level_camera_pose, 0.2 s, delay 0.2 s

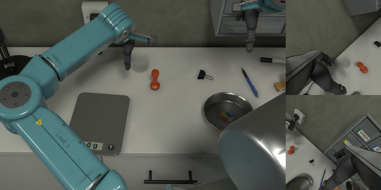R 246 518 622, 0 100 0, 2 0 100, 96, tips 15 -12 123, 21 106 124, 4 106 125. L -52 658 691, 0 100 -1, -2 -1 -100, 80, tips 15 0 124, 21 -94 126, 4 -95 125. Camera 820, -1 78 63, 100 1 0
R561629406500600500502500600096t500500500i500500500m500500500 L487664423500600499498499400080t500500500i500500500m500500500

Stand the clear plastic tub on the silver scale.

L493681445500600500498500400080m500499500
